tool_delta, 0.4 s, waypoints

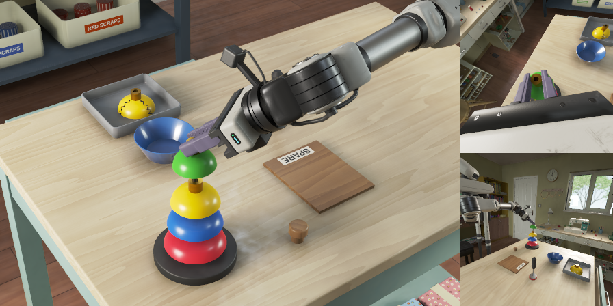R -38 650 869, -73 63 25, 33 0 95, 21. Base. Camera 883, 1 61 79, 100 -2 0

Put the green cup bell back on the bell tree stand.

R478500515501504500490 B500500500
